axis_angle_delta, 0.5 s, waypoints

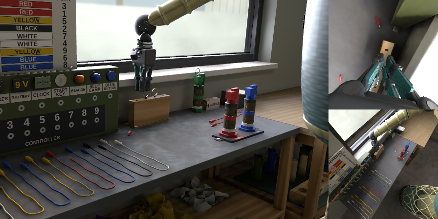R 863 -326 156, 0 0 -100, 99 -14 0, 9. Base. Camera 5 784 423, 54 -80 -24, -82 -57 5

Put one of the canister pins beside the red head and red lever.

position: 0.1 0.0 -2.5; rotation: -0.07 -1.00 -0.02 0.4; gripper: 0.9
base: 0.0 0.0 0.0
